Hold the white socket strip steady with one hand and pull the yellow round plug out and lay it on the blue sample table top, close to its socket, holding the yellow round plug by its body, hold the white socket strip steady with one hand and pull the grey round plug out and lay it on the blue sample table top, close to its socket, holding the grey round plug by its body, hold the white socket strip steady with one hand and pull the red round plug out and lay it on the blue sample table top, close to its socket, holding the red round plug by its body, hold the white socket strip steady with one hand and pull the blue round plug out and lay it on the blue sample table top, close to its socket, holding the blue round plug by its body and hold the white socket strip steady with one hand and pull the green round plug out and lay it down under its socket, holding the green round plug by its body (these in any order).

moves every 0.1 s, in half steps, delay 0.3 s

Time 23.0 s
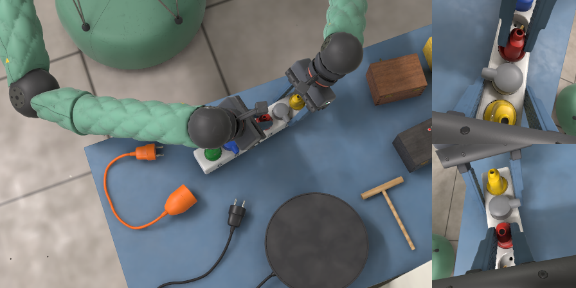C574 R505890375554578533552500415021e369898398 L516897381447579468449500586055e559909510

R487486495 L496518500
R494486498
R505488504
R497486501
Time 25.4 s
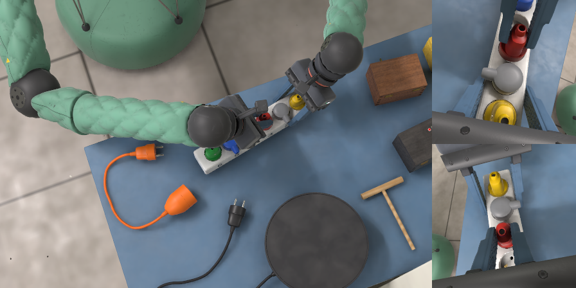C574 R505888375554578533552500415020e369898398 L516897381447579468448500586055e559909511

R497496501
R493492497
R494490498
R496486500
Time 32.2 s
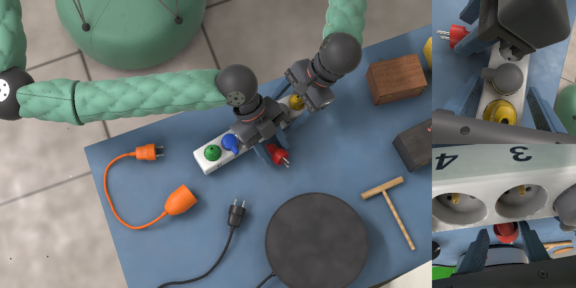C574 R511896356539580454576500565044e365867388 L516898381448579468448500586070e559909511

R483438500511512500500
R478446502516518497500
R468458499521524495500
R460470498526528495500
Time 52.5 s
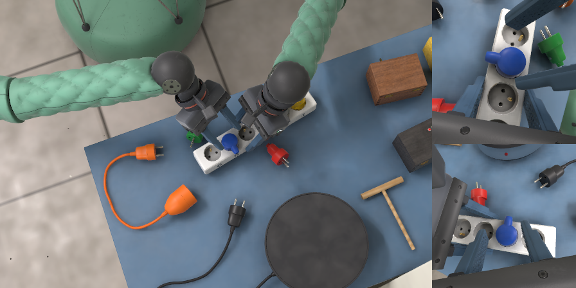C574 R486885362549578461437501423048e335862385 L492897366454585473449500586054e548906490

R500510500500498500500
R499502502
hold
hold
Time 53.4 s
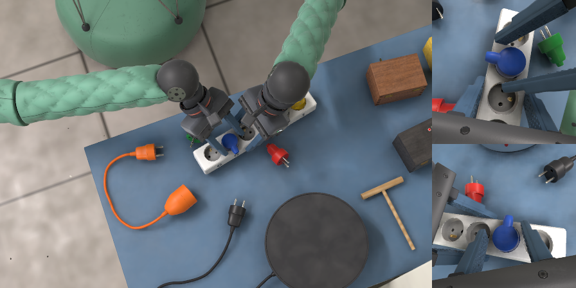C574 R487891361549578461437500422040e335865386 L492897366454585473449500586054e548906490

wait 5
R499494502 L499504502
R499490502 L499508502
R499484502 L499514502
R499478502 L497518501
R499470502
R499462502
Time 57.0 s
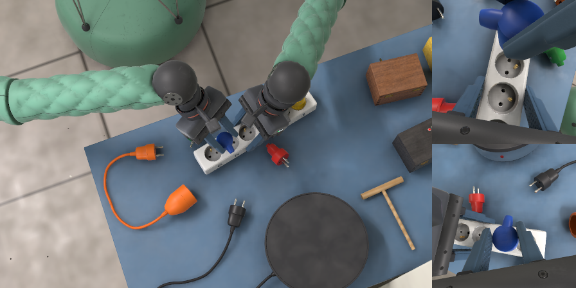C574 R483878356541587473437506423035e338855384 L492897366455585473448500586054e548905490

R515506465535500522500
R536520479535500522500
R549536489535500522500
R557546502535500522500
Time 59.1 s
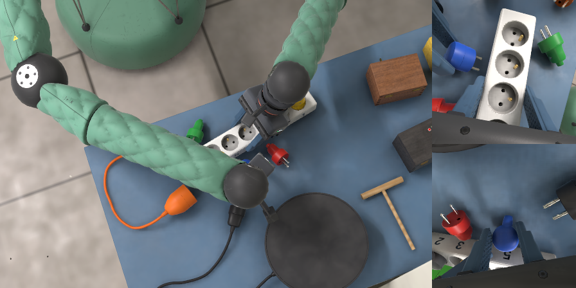C574 R497898345505594534430528434035e384856390 L492897366455585473449500586054e548905490

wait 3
R497496501
hold
hold
R497496503
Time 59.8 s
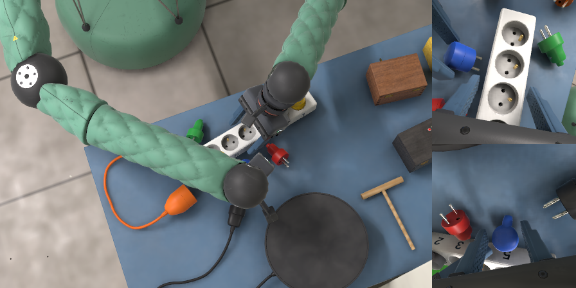C574 R497898345505594534430528434048e384856390 L492897366454585473449500586069e548905490

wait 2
R497490501 L497494501
R497482501 L497490501
R497468501 L497482501
R497458503500498500500 L499476502
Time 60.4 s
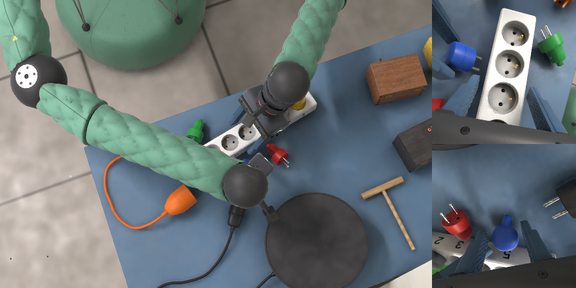C574 R497898346505594534430528434048e384856390 L492897366454585473449500586069e548905490

R497448503499496497500 L506470507
R499444504498494495503 L515466512500500500490
R500450506495486490500 L533464521499500502500e510496508
R500460511492478482507 L550462532497500503481
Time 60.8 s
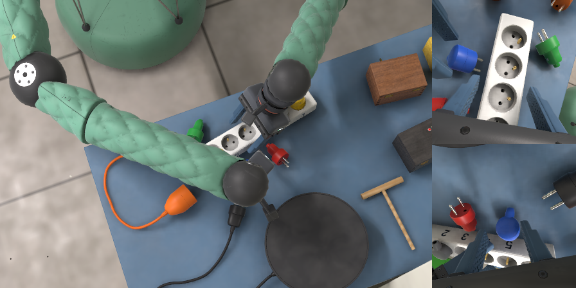C574 R497891346505594534431528433048e384852390 L492894367454585473449500586069e549903490

R501474513490474477500 L567466543496500505500
R502480518490472477503 L576466548496500505490
R504490523490468475500 L579472551498500506500
R505494526490468475503 L575476550498500506500e528500545
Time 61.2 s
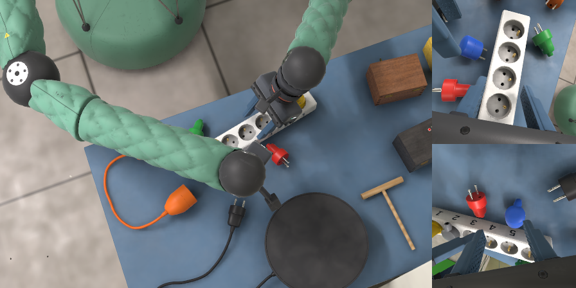C574 R497883347511595530444531423055e379850389 L502887372453583471449500586050e554902495

R504498529490468475500 L571480544498500506500e523502541
R504496534488470474504 L562482539e519500535
R503496537488470474500 L544488530499500502500
R505496538490470475503 L523490517
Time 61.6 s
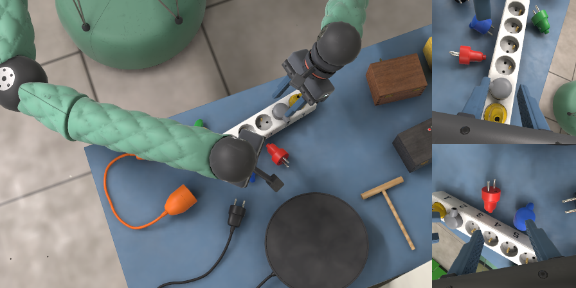C574 R499882352521594527468532411061e373853387 L518882382449581470449500586040e562901506

R505496538490470475500 L510496508
R507496539490468475500
R505496538490468475500
R505494538488468474500
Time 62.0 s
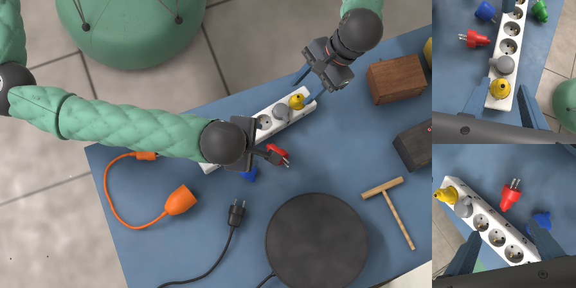C574 R500881360532591525494528404068e366859386 L525881386449580469448500586040e564901511

R504494536488470474500
R502496533490470475503 L497496501
R503494527490470475500
R504496523490470475500
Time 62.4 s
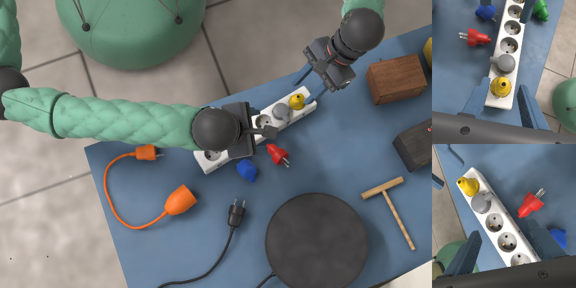C574 R502881367542587526520519404068e361865387 L525881386449580469449500586040e564901511

R503496520490470477500
R501496515491474479500
R500494511493480485500
R499494508497488490500
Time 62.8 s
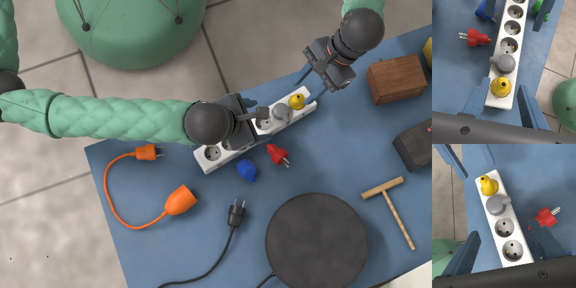C574 R503881372550581529542507410071e358871388 L525881386449580469449500586040e564901511

hold
hold
hold
R499502502
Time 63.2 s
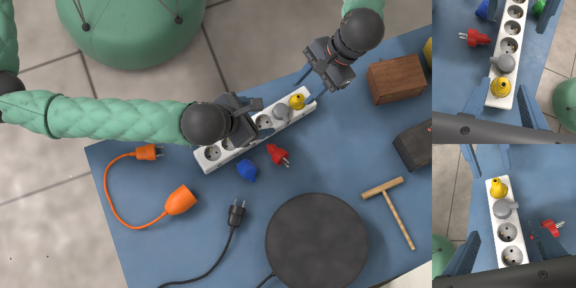C574 R503881373554578532551500414071e357874388 L525881386449580469449500586040e564900511

R503510503
R506530507501500498500
R510544508
R513552511 L496500500
R513548511 L494504500
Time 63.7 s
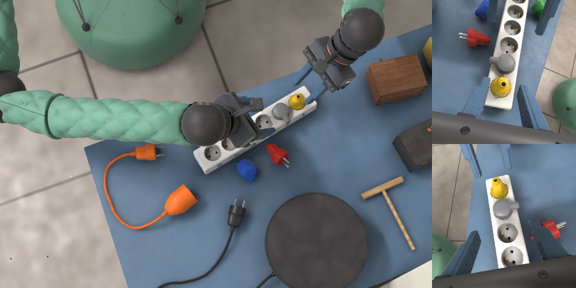C574 R504882374554578532551500414071e357875388 L525881386449580469449500586040e564900511

R509540510 L491518496
R506530507 L487530495497500501500
R503518503 L487534495
R499512502498500499460 L490528498
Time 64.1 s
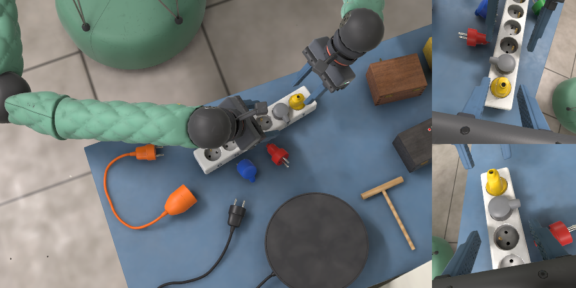C574 R507893375554578533551500414071e358881390 L525882386449580469449500586040e564901511

R497502501498500499460 L494516500
R497498501500500500460 L496510500
R497498501500500500490
R497498501500500500490
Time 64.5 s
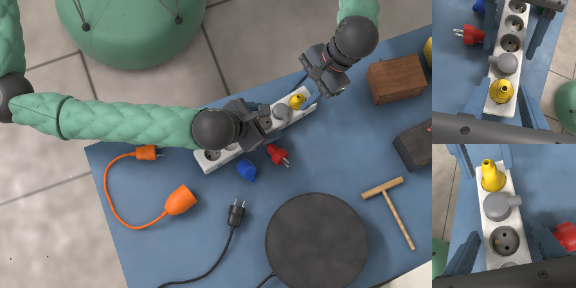C574 R508897376554578532551499414055e359882391 L523889385448579469449500586040e563905513

R497498501500500500490 L499496502500502500460
hold
hold
hold
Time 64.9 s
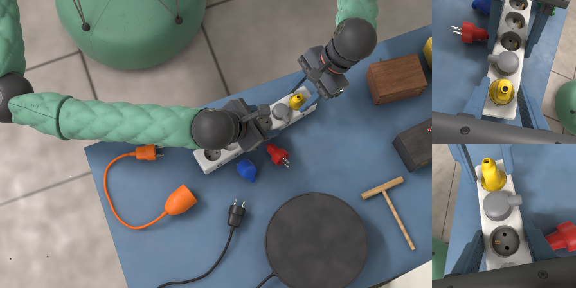C574 R508897376554578532551500414055e359882391 L523890385448579468449500586040e563905513

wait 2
R497502501 L497494501
R497508501 L496492500
R497512501 L491490496
R497516501 L489488496
R499518502 L499488502
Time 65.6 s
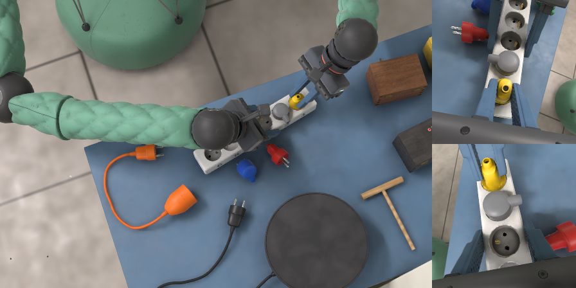C574 R508897376554578532552500414055e359882391 L523890385448579469449500586020e563905513

L510488508
L503488503
L491488496
R497518501 L498488499
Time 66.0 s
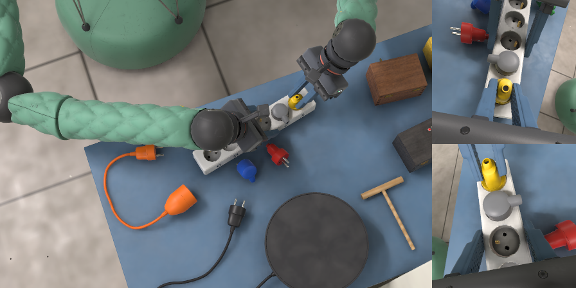C574 R507897376554578532552500414055e359882391 L522890385448579469449501586021e563905513

L506488507
R501518503 L501488503
L491488496
R499518502 L498488499501500498500e493500485
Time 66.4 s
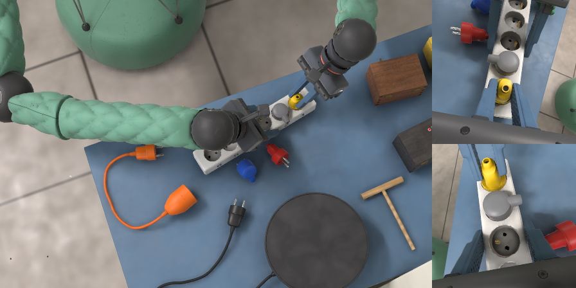C574 R507897376554578532552500414055e359882391 L522890385448579469449500586020e563905513

L508488507
L501488503
L491488496
L496488499
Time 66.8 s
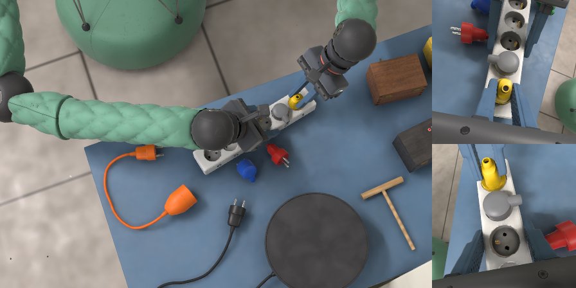C574 R507897376554578532552500414055e359882391 L523889385448580469449500586021e563905513

L506488507
L501488503
R499518502 L491488496
L498488499
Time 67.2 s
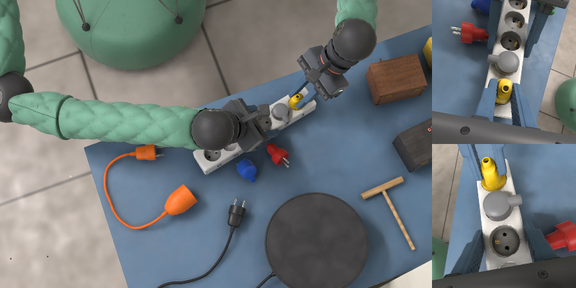C574 R507897376554578532552500414055e359882391 L523889385448580469449500586020e563905513

L506488507
L501488503
L491488496
L497488501
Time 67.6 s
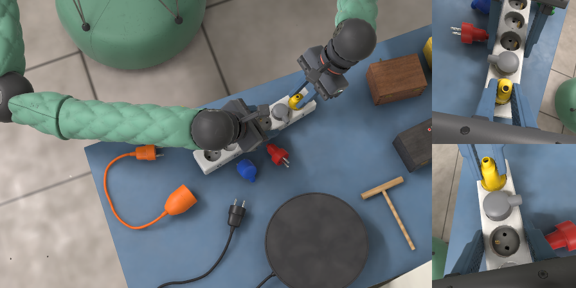C574 R507897376554578532552500414055e359882391 L523889385448580469449500586020e563904513

L506486507
L501486503
L491486496
L497486501
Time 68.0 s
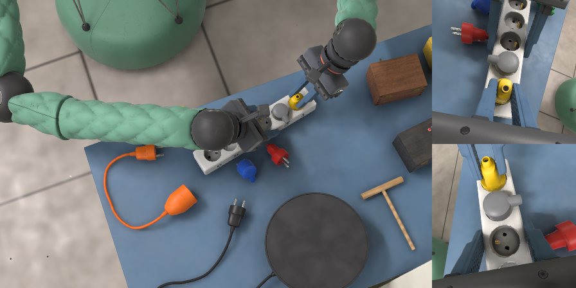C574 R507897376554578532552500414055e359882391 L523889385448580469449500586020e563904513

L508486507e496506499
L501486503
L489486496
L496486500
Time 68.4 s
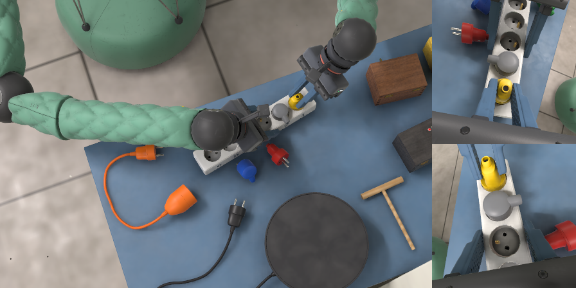C574 R508897376554578532552500414055e359882391 L523889385448580469449500586020e563904513

L508486507
L503486503
L491488496
L496488500
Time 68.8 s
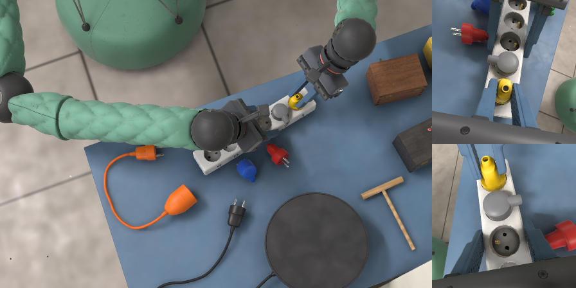C574 R507897376554577532552500414055e359882391 L523889385448580469449500586020e563904512

L506488507
L501488503
L489490496
L491490496
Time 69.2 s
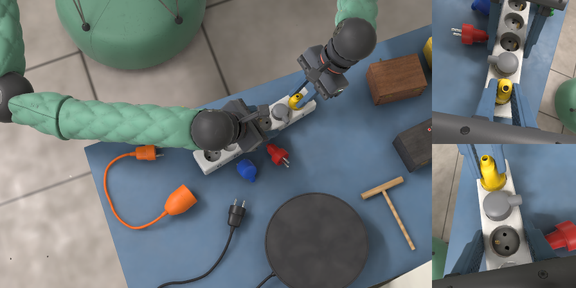C574 R507897376554577532552500414055e359882391 L523888385448580469449501586020e563904512

L497490501
L503486503
R500518504 L501486503
L501484503
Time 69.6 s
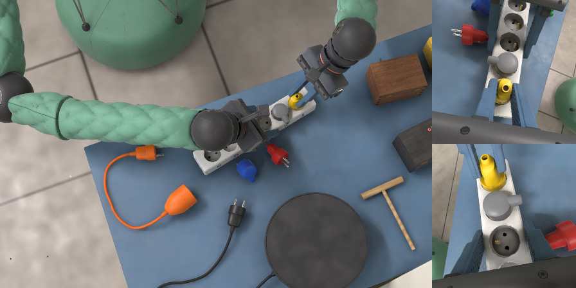C574 R507897376554577532552500414055e359882391 L522888385449580469449500586020e563904512

L499484502
hold
hold
hold
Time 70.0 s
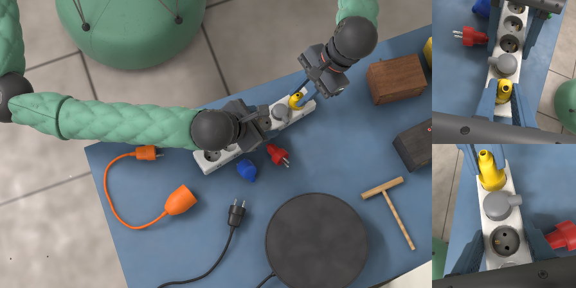C574 R507897376554577532552499414055e359882391 L522886385448580469449500586020e563903511

hold
hold
hold
hold
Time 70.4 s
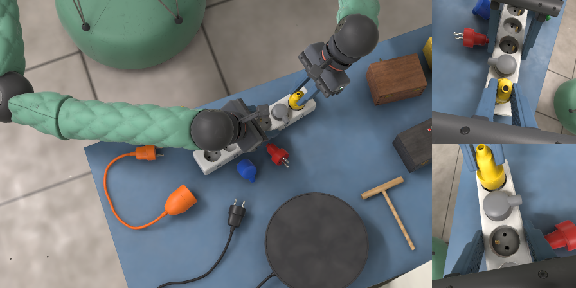C574 R507897376554577532552500414055e359882391 L523886385448580469449500586020e563903511

hold
L500498500
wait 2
L497494501
L497488501
R500516504 L497478501
R500514504 L500472500
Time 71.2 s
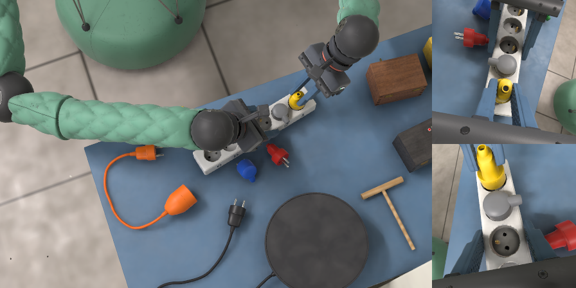C574 R507897376554577532552500414055e359882391 L523886385448579469449500586020e563903511

R500512504 L500472500500504496500
R500508504 L500476500499508491500
R500504504 L502486501498512482500
R500502504 L504494500498518476500
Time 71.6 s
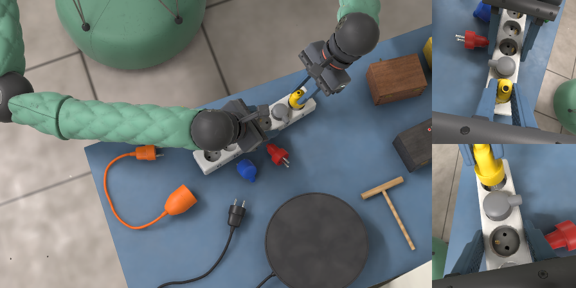C574 R507897376554577532552500414055e359882391 L523882385448580469449501586020e564900510

R500500504 L507496498499522470500
R499498504 L506498496498524467500e508456479
L508498495496524466500e516442485
L510498495498524467500e514448486
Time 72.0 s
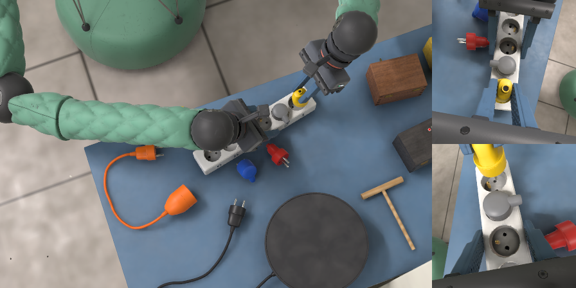C574 R507897376554577532552500414055e359882391 L524880384456586473459507591020e565894507

R499498502500500500500 L513498494498524467500
L512498490498524467500
L513498488498524467500e508450484
R497498501 L513498488498524465500e511442487
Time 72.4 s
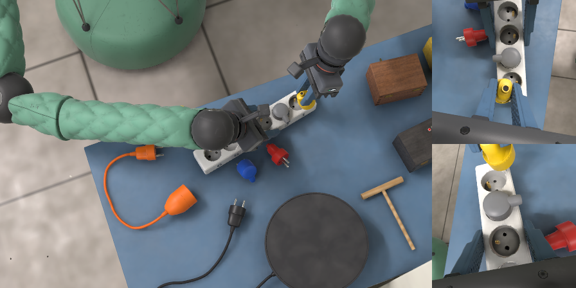C574 R508897376554577532551500414055e358882391 L526881383474594478478517596020e569884505

L517500489498526465500
L513508488498524467500
L514518486496524466500
L512528485497524469500
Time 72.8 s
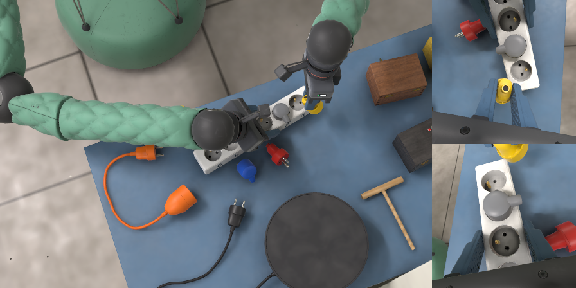C574 R508897376554577532551500414055e359882391 L530881380493597479500521598020e571874503

L513534488498526467500
L513536488498524467500
L512534490496524466500
L511530489498524467500
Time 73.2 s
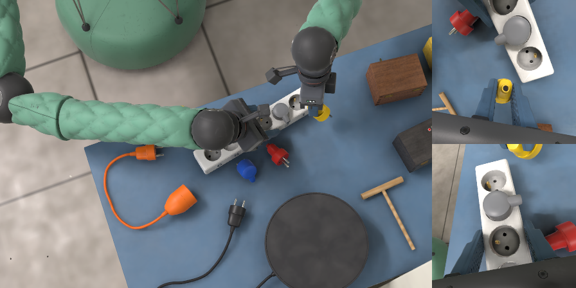C574 R508897376554577532551500414055e359882391 L533886377511597477522520595020e571871502

L510526491498526465500
L507522492498526465500
L507516494498524467500
L505512493497524469500
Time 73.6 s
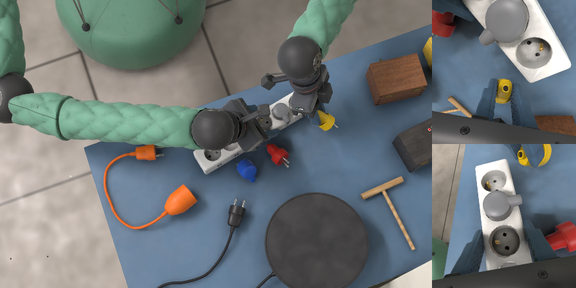C574 R508897376554577532551500414055e359882391 L536893375529591472542514589020e572870503

L502510494497520473500
L501506498497514480500
L500504500499510487500
L499502502
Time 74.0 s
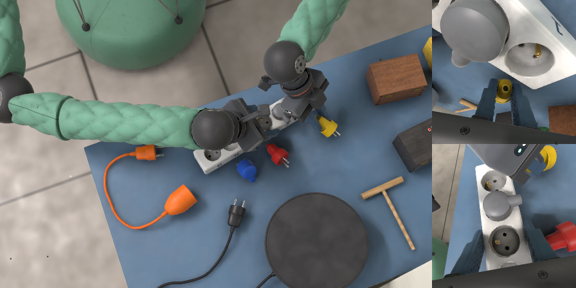C574 R508897376554577532551500414055e359882391 L538898373544582464559504580020e573868504

hold
hold
L497502501500500500524
hold
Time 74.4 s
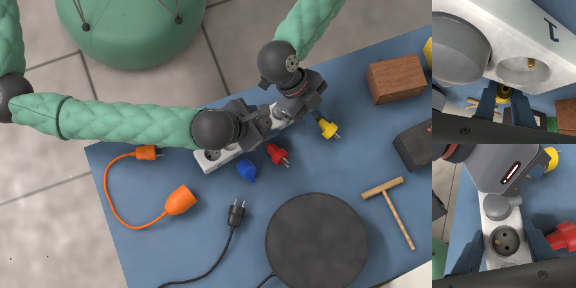C574 R508897376554577532551500414055e359882391 L538898373548578460564500577020e573868505

hold
hold
hold
hold
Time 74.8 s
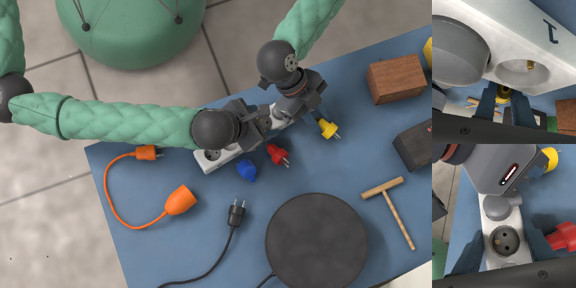C574 R508897376554577532551500414055e359882391 L538898373548578459564500577020e573868505

hold
hold
hold
hold
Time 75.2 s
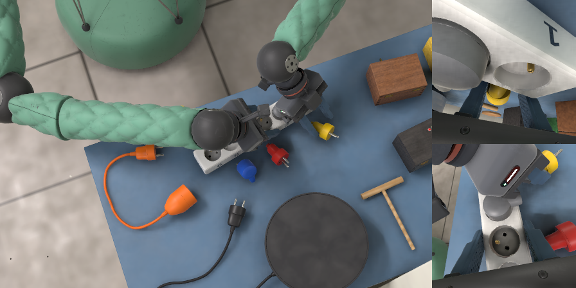C574 R508897376554577532551500414055e359882391 L538899373548578460564500577044e573868505

hold
hold
L497494501
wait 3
L498490499
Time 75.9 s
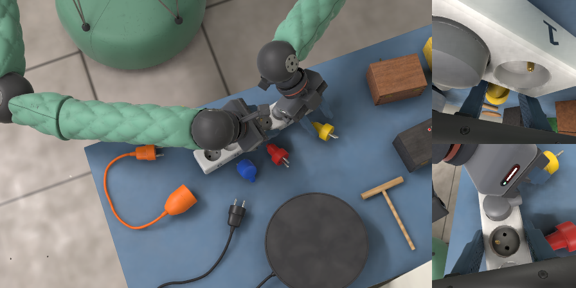C574 R508897376554577532551500414055e359882391 L538899373548578460564500577044e573868505

L498482499
L497470501
L497458501
L497446501499496504500
L495440502497490507504
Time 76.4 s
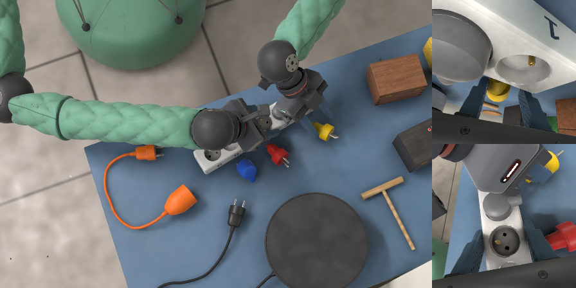C574 R508897376554577532551500414055e359882391 L538897373548578460564500577044e573867504

L492440503493480512500
L490446505489474517500
L487454506488470521500
L485462507487468523500e487516482
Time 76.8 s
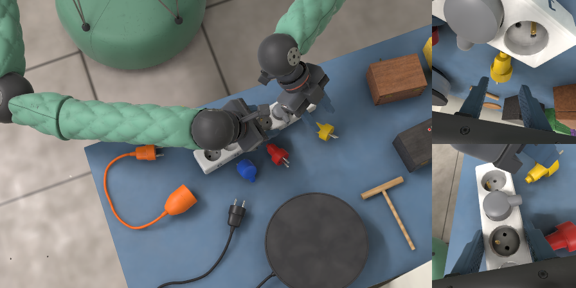C574 R508897376554577532551500414055e359882391 L537887373547579461561503579048e573863503

L480472507487468523500e486522482
L479484509487468523500e485528484
L477490510488468521500
L475494510485468522500
